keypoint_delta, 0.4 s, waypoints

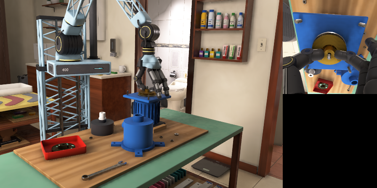R 37 242 1243, 0 100 0, 74 0 -68, 22, tips 0 -25 157, 30 94 176, 0 21 160, -30 95 176. Base. Camera 1240, 0 21 98, 100 -2 0

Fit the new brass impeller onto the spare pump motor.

R506472496492500507509500492t500496500i500523487m500507500r500521488
